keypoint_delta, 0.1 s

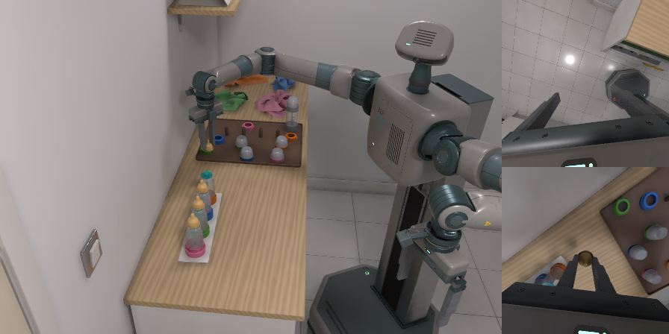R -161 943 1529, 0 100 0, 75 0 66, 33. L 389 819 681, 0 100 0, -35 0 94, 128. Base. Camera 1111, 0 57 82, 100 -1 0

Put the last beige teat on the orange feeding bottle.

R503487421504500501497500496 L500500500500500500500500500 B500500500
